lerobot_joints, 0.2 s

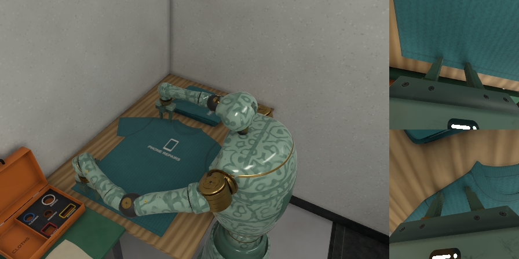R joints 80 26 -54 46 96 -114 -41, 659 -316 18, 0 0 -100, -100 -2 0, 50. L joints 78 30 -55 54 99 -116 -33, 644 319 22, 0 0 -100, -100 -3 0, 50. Torso joints 243. Base. Camera -118 885 1203, 33 -68 -66, -87 -48 6
{"right_j1.pos": 79.8, "right_j2.pos": 25.8, "right_j3.pos": -54.4, "right_j4.pos": 46.0, "right_j5.pos": 95.6, "right_j6.pos": -113.8, "right_j7.pos": -40.7, "right_grip.pos": 46, "left_j1.pos": 77.9, "left_j2.pos": 29.9, "left_j3.pos": -54.7, "left_j4.pos": 54.0, "left_j5.pos": 98.8, "left_j6.pos": -116.1, "left_j7.pos": -32.9, "left_grip.pos": 46, "t1.pos": 243.1, "forward.pos": 0.0, "left.pos": 0.0, "turn_left.pos": 0.0}

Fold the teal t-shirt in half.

{"right_j1.pos": 79.4, "right_j2.pos": 25.7, "right_j3.pos": -54.4, "right_j4.pos": 45.7, "right_j5.pos": 95.0, "right_j6.pos": -113.0, "right_j7.pos": -41.2, "right_grip.pos": 46, "left_j1.pos": 77.5, "left_j2.pos": 29.7, "left_j3.pos": -54.7, "left_j4.pos": 53.7, "left_j5.pos": 98.2, "left_j6.pos": -115.4, "left_j7.pos": -33.5, "left_grip.pos": 46, "t1.pos": 243.1, "forward.pos": 0.3, "left.pos": 0.0, "turn_left.pos": 0.0}
